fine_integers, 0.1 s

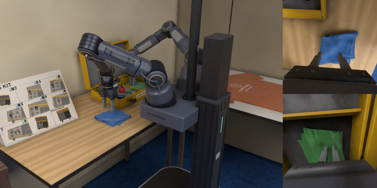R 567 -220 28, 0 0 -100, 100 3 0, 13. L 367 226 62, -1 0 -100, -100 5 1, 54. Base. Camera -738 1296 778, 58 -72 -38, -78 -63 0
56746,-21983,2769,-21897,-22475,41,1319,36653,22602,6171,21656,-22716,-72,5377,0,0,0

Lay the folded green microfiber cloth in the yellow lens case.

57205,-21926,2586,-22192,-22186,-66,1332,36653,22599,6178,21656,-22715,-76,5377,-7,10,0
